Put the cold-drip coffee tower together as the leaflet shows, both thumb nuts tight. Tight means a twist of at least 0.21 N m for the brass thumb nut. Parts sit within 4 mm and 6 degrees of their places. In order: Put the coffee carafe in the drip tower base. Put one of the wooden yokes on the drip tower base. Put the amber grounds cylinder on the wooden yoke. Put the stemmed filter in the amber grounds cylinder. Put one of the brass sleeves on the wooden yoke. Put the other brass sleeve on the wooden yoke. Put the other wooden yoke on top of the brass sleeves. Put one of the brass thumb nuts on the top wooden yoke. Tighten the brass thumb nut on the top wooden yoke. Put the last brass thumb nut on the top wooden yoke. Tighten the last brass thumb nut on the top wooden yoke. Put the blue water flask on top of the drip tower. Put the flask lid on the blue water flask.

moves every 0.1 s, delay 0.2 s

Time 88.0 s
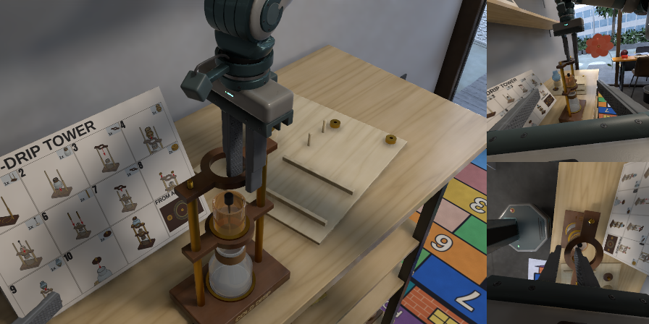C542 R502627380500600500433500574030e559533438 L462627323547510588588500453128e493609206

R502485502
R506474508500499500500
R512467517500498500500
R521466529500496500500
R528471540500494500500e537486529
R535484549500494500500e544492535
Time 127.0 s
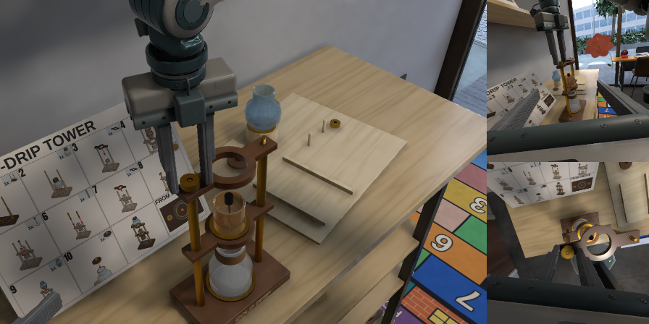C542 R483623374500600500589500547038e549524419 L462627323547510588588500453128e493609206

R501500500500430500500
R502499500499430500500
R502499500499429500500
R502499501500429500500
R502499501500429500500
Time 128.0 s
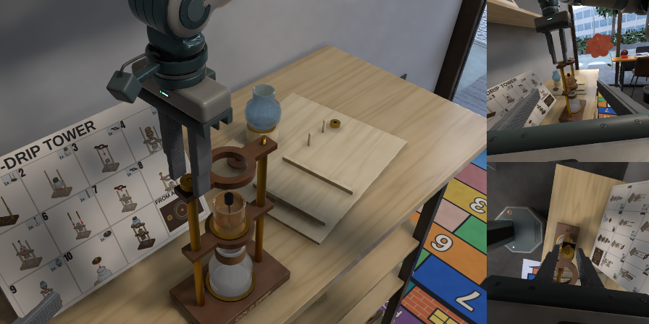C542 R482623374500600500421500562038e548538427 L462627323547510588588500453128e493608206

R502499500500430500500
R502499500500430500500
R502499500500430500500e498512501
R502499500500429500500
R501499501500429500500
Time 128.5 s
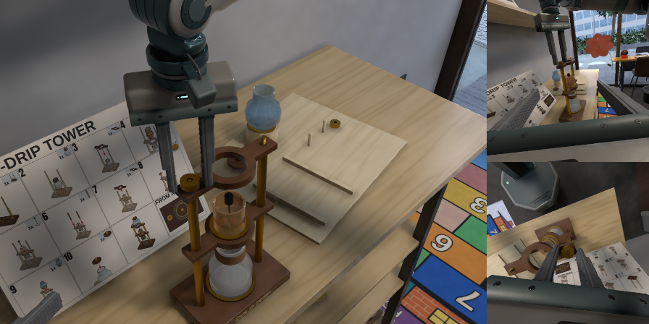C542 R483623374500600500405500468038e548545429 L462627323547510588588500453128e493608206

R502500501500429500500
R502499501500430500500
R502499500500432500500e498508499
R501499500500442500500
R502499500500455500500
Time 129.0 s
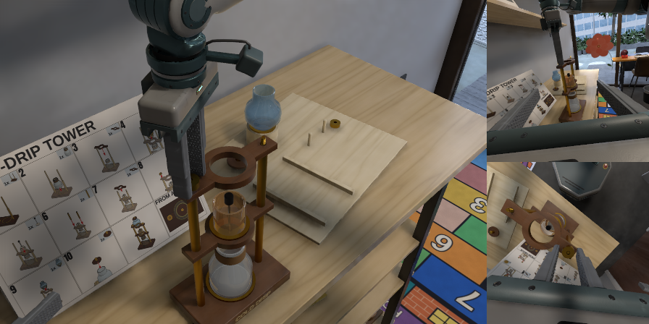C542 R483623374500600500476500403038e547549430 L462627323547510588588500453128e493608206

R502499500500471500500
R502499500500483500500
hold
hold
hold
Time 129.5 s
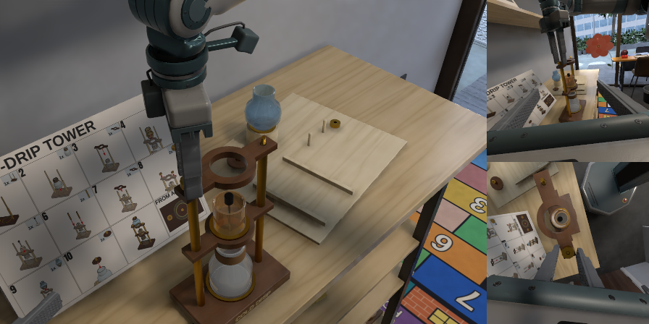C542 R483623374500600500527500404038e547551430 L462627323547510588588500453128e493608206

R502499500500499500462
hold
hold
hold
hold
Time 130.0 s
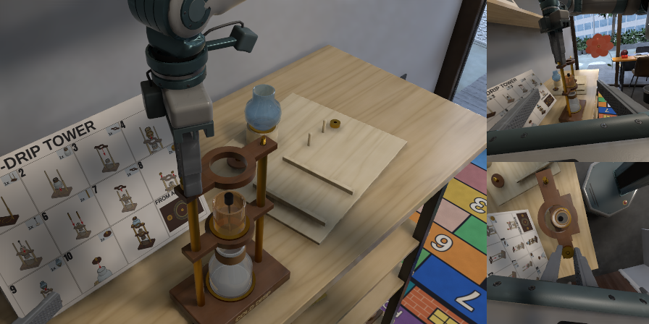C542 R483623374500600500529500404025e547551430 L462627323547510588588500453128e493608206

hold
R501499501500523501500
R501499501500546501500
R501499501500563501500
R501499501500569500500e499491496
R501499501500571500500
R501499501500572500500
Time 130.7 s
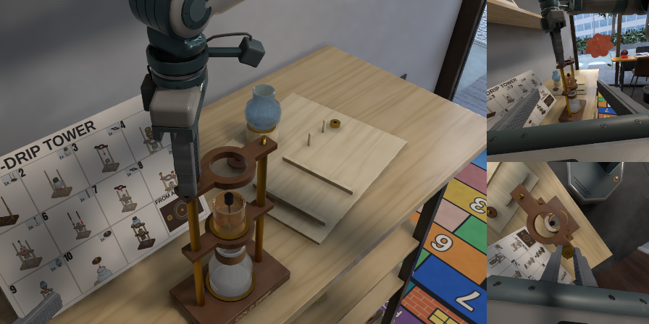C542 R483623374500600500481500402025e547550430 L462627322547510588588500453128e493608206

R502499501500573500500
R502499501501573500500
R502499501501572500500e499488494
R502499501501572500500
R502499501500572500500
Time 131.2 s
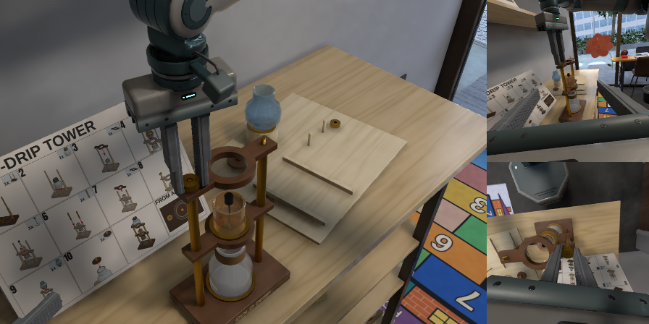C542 R483623374500600500407500464025e548546429 L462627323547510588588500453128e493609206

R502499501500573500500
R502499501500573500500e499486492
R502499501500572500500
R502499501500572500500
R502499501500572499500
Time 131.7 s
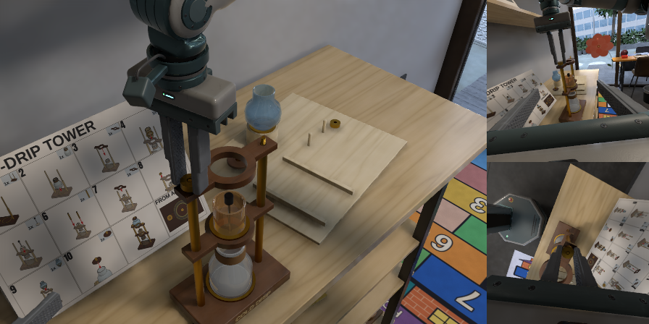C542 R482623374500600500421500561025e548540428 L462627323547510588588500453128e493609206

R502499501500572499500
R502499501500572500500
R502499501501573500500e499482487
R502499501501573500500
R502499501501573500500
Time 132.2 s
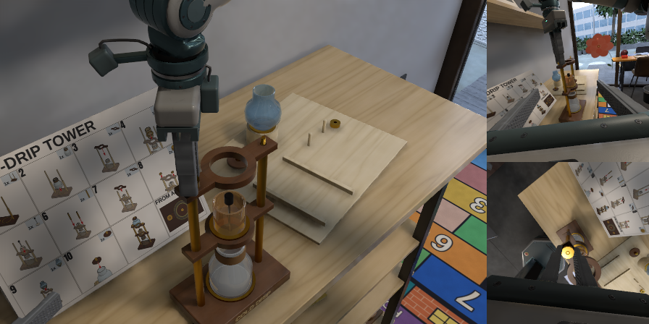C542 R482623374500600500510500599025e548534425 L462627323547510588588500453128e493609206

R502499501501569500500
R502499501501550500500
R502499500500529500500
R502499500
hold
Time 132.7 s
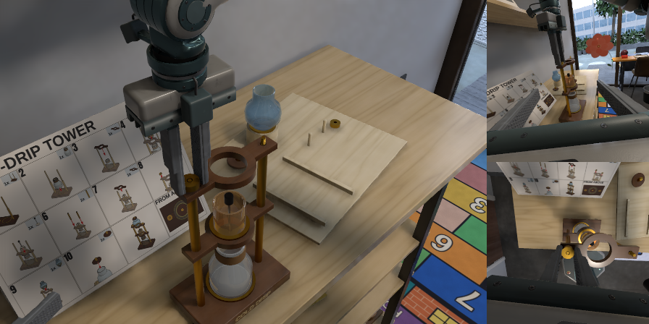C542 R482623374500600500584500555027e549527421 L462627323547510588588500453128e493609206

hold
hold
R502499500500501500511
hold
hold
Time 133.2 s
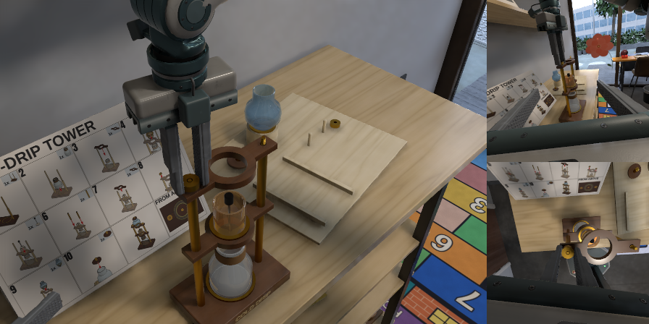C542 R482623374500600500587500550027e549526420 L462627323547510588588500453128e493609206

hold
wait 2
R502499501500478500500
R502499501500457500500
R502499501500440500500e496517507
R501499501500434500500
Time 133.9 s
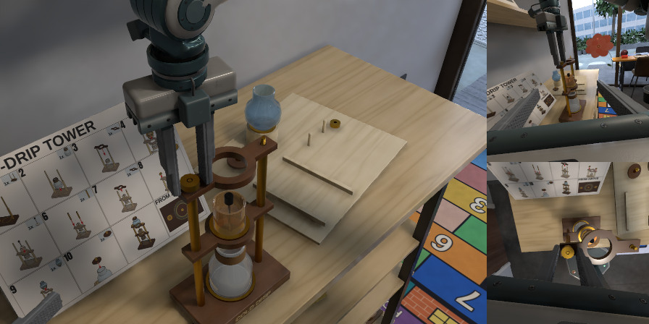C542 R483623374500600500585500553038e549527421 L462627323547510588588500453128e493609206

R501499500500432500500
R502499499500435500500
R502493500500453500500
R503485502
R505474509500488501500
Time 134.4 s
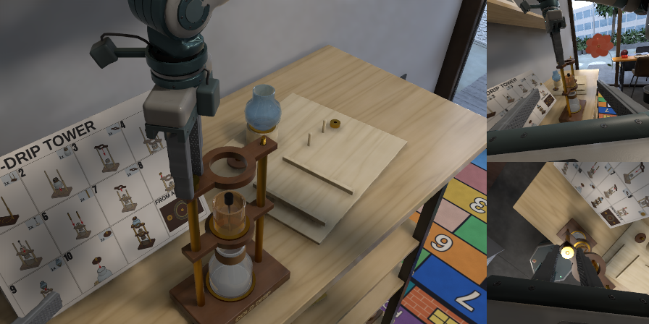C542 R482623374500600500512500599038e548533424 L462627323547510588588500453128e493608206

R509466518500493501500
R515464531500493500500
R521468542500492500500
R527481553500492500500
R531494559500492500500e536499542
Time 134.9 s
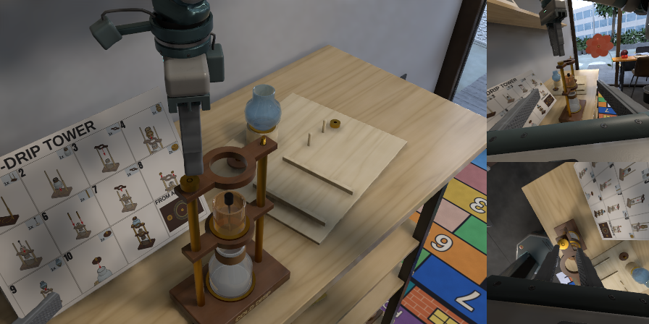C542 R484613379500600500486500599038e553530429 L462627322547510588588500453128e493608206

R534508561500489499500e537507543
R535518560500487499500e538513543
R535525558500485499500e537519541
R535529556500485500510e537522539
R535531556500486500500e538523537
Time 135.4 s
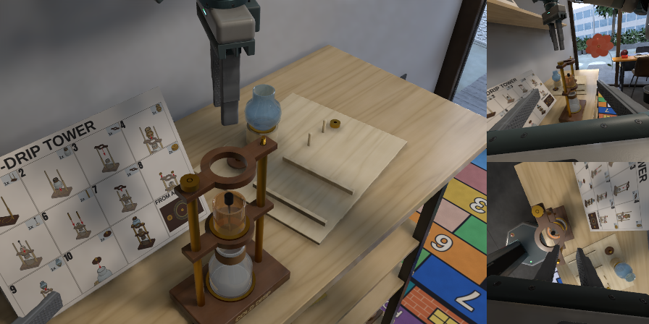C542 R496611402500600500472500596038e568529446 L462627323547510588588500453128e493609206

R535533555500487500500
R535534555500488500500
R535536554500489500500
R535536554500489500500
R535536553500489500500e537524522
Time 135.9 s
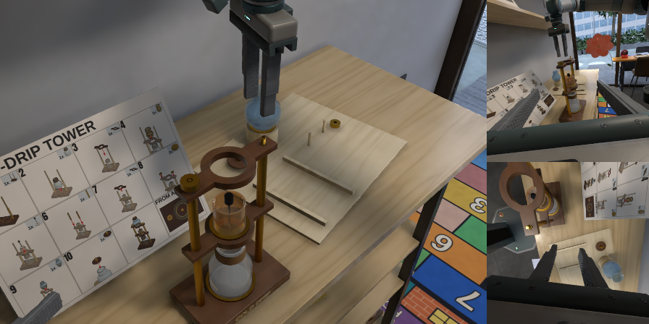C542 R509623422500600500455500589048e585538462 L462627323547510588588500453128e493608206

R535536554501488500500
R534536554501488500500
R534535554501488500500
R534535554500489500500
R534536554500489500500
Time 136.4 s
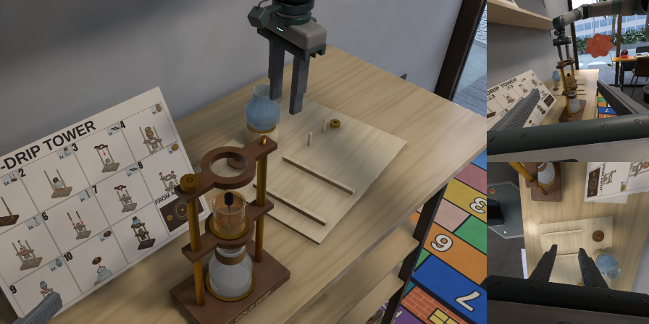C542 R522638444500600500441500581048e602548471 L462627323547510588588500453128e493609206

R535536554500489500500e533522510
R535536554501488500500e531521508
R535535554501488500500e527518506
R534535554501488500500
R534536554500489500500
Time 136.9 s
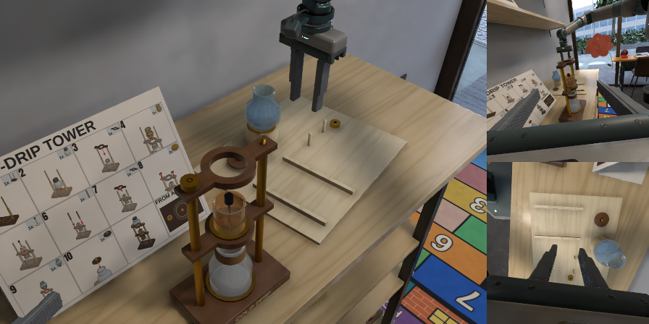C542 R537654468500600500427500569048e617558476 L462627323547510588588500453128e493608206

R534536554500489500500
R534536554500489500500
R535535554501489500500
R534535553501488501500
R532534550501489501500e505520500
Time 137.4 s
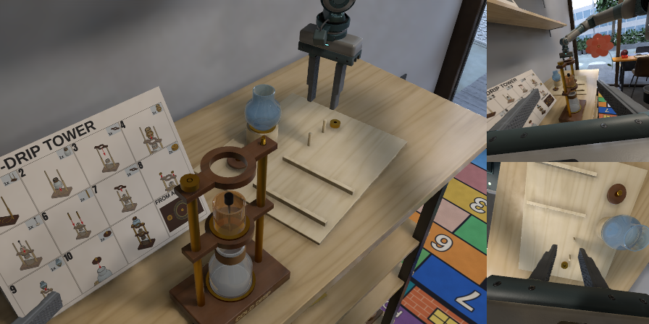C542 R551669490500600499417501556048e628567478 L462627323547510588588500453128e493609206

R528532544501490500500e500521499
R520528531501492500500e497517498
R511523518501494500500
R505514507
hold
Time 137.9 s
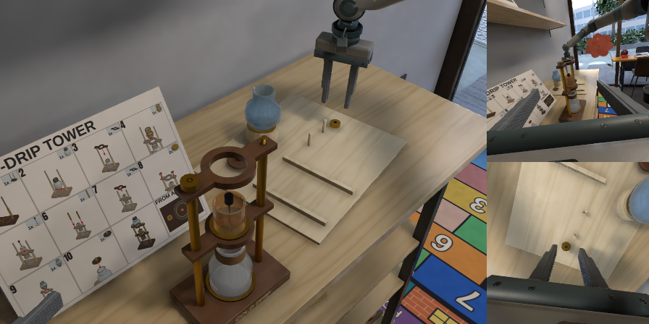C542 R563683509500600499410501543048e631575478 L463627323547511588588500453128e493609206

hold
hold
hold
hold
hold
R500499499
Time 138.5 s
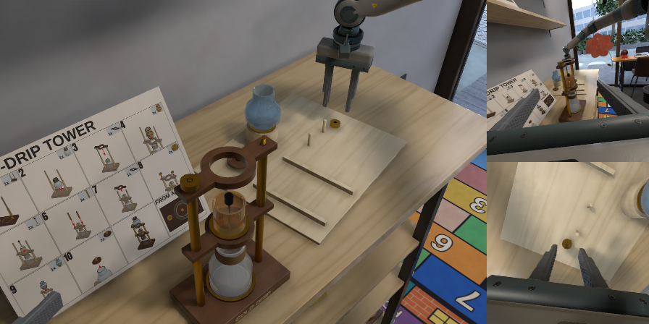C542 R564687511500600500409500540048e630577477 L463627323547510588588500453128e493609206

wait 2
R501503499
R502508499
R503518499
R503525498
R503529498
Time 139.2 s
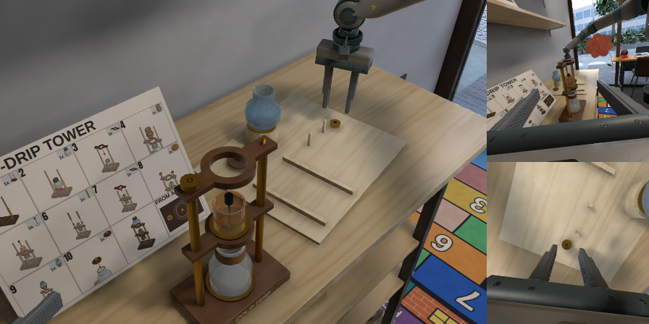C542 R564688511500600500409500540048e630578477 L463627323547510588588500453128e493609206

R502527499
R501522499
R501516499
R501509499
hold
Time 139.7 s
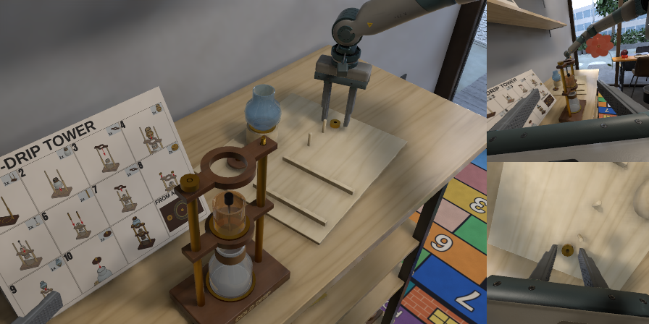C542 R564699511500600500409501540048e627584476 L462627323547511588588500453128e493609206

hold
hold
hold
R501499500500500500460
R501499500500500500460
R501499499500500501463
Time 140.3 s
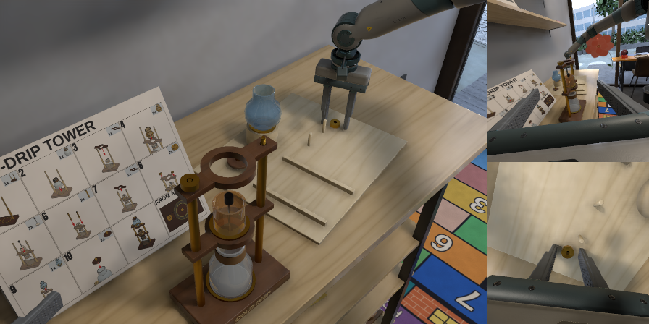C542 R564701511500600500409500540048e626586476 L463627323547511588588500453128e493609206

hold
R501496499
R501489500
R505478503500498500500
R511466507500493500500
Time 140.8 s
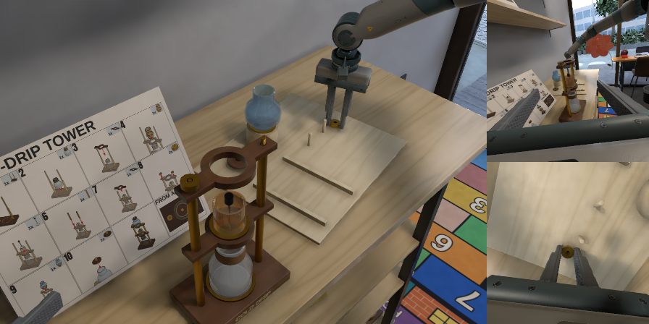C542 R564700511500600500409500540027e627586476 L463627323547510588588500453128e493609206

R514458507500488500500
R514455503500486500500
R509457495500486500500e518473503
R502461486500488499500e512476502
R496467480500489499500
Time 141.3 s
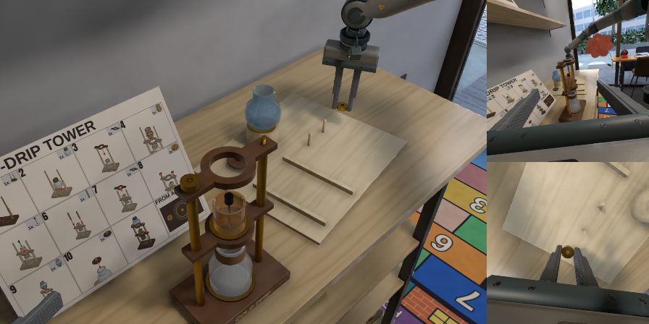C542 R568686513499600500404499529027e634578477 L463627323547510588588500453128e493609206

R494474479500488499500
R492477477499485500500
R490476473499481500500
R487473467499478500500
R484470461500476500500
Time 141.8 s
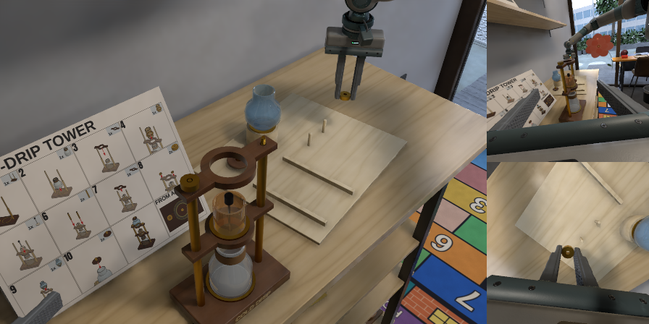C542 R567675506500600501401500513027e638570478 L462627323547510588588500453128e493609206

R481467455500475500500
R478465450500475500500e487482500
R476464447499475500500e483480499
R474463444499475500500
R474463443499475499500
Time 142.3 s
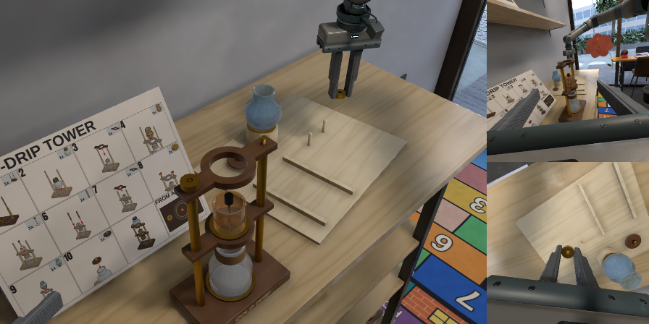C542 R559663490500600501402500480027e638564478 L463627323547510588588500453128e493609206

R473462443500475500500
R474462442499474500500
R474463442499474500500
R474463443499475500500e463479494
R474463444500475500500e460477492
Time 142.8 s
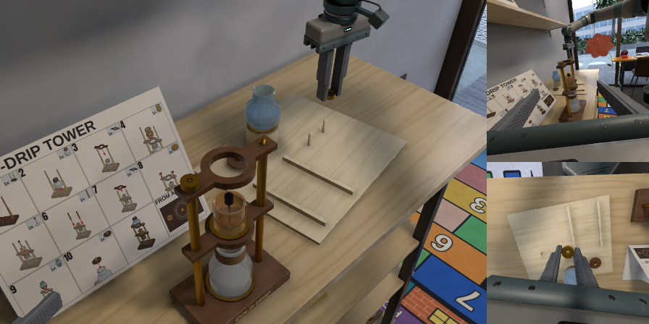C542 R548649468500600501415500447027e629557477 L462627323547510588588500453128e493609205

R474464444500475500500e458478490
R476467446500475500500e458481488
R476469449499475500500e460482487
R478471452499475500500
R480474458499477500500
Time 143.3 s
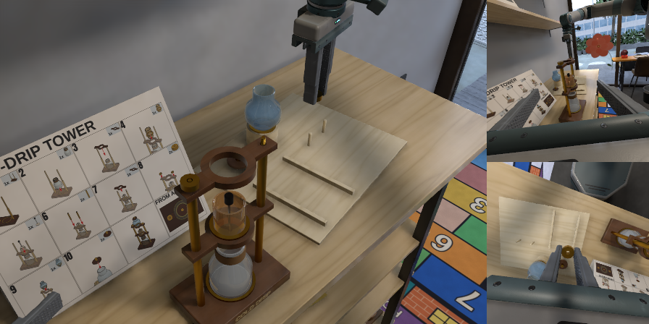C542 R535633443500600501442500418027e614548474 L462627323547510588588500453128e493609206

R484479465500480500500
R485481468500484500500
R484482466500487500500
R480479460500487500500e464486481
R474477451499484500500e456484475
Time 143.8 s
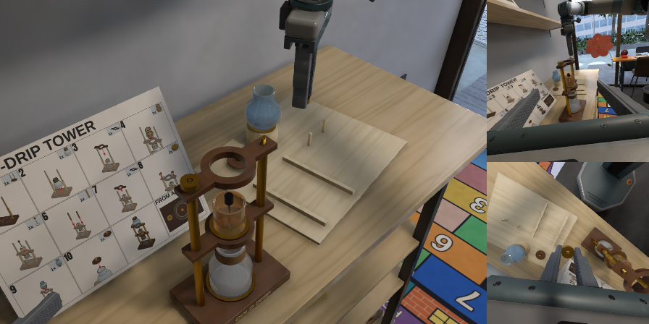C542 R527623427500600501468501405027e600542469 L462627323547510588588500453128e493609206

R470477445499481500500
R468479443499479501500
R472485450500481501500
R479493462500484501500
R488502475500489500500
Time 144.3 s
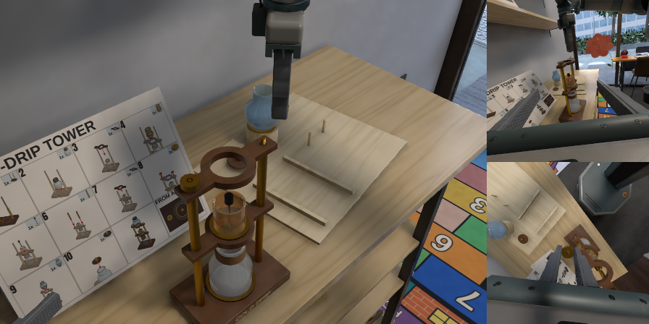C542 R516616409500600500489500401027e583536460 L462627322547510588588500453128e493608206

R494509486
R498511493
hold
hold
R501500500500500501500
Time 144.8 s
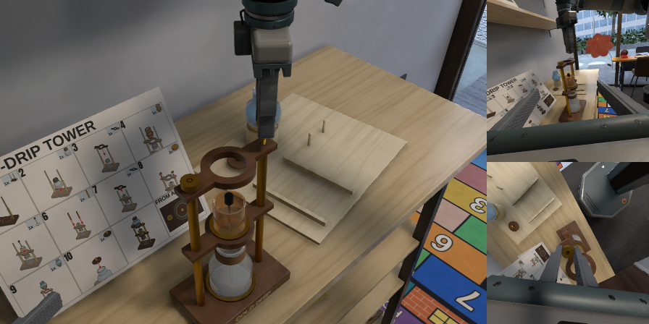C542 R510617398500600500505500400027e573537454 L462627323547510588588500453128e493608206

hold
hold
R501503501
R501506502e498502499
R501509502
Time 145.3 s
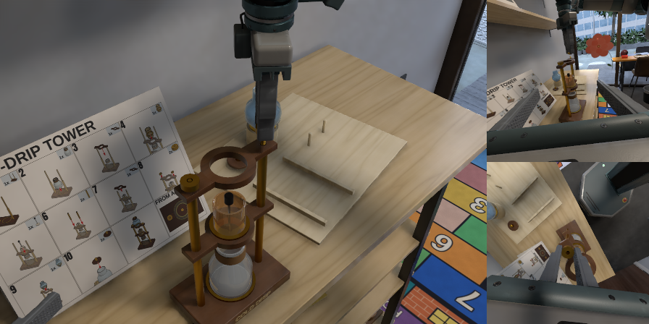C542 R509617398500600500505500400027e573538454 L462627322547510588588500453128e493608206

R501509501
R502507500
hold
hold
hold
